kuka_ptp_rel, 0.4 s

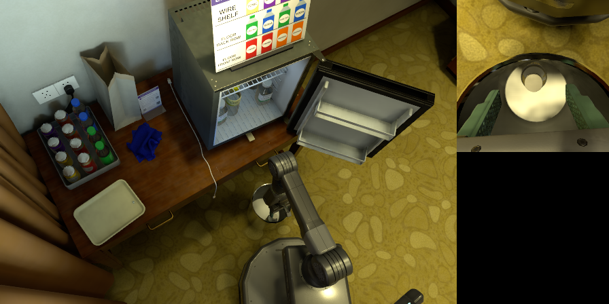R joints -20 94 84 -3 14 -1, 406 55 287, -20 -9 -97, -41 91 0, 74. Torso joints 270. Base. Camera -70 536 2343, 38 -10 -92, -6 -99 9

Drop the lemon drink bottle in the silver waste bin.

PTP_REL {A1 -0.04, A2 -14.79, A3 9.32, A4 -1.62, A5 5.39, A6 -1.96}
